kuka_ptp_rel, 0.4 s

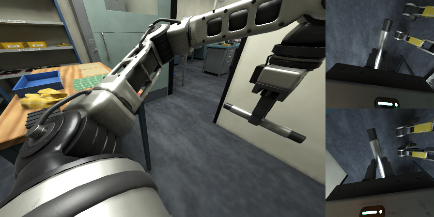R joints 129 32 -105 100 -57 92 -26, 399 -114 967, 0 0 -100, -100 0 0, 21. L joints 115 32 -86 100 114 -102 -19, 400 105 967, 0 0 -100, -100 0 0, 21. Torso joints 242. Base. Head 54 34. Camera 93 72 1133, 48 67 -57, 81 -58 0

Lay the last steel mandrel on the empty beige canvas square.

R: PTP_REL {A1 0.01, A2 0.13, A3 0.00, A4 0.13, A5 -0.04, A6 -0.01, A7 0.01}
R: GRIP(10.6)
L: PTP_REL {A1 0.01, A2 -0.05, A3 0.01, A4 0.06, A5 0.00, A6 0.04, A7 0.11}
L: GRIP(11.6)
SET_base({forward 47.1, left 1.4, turn_left 4.62})
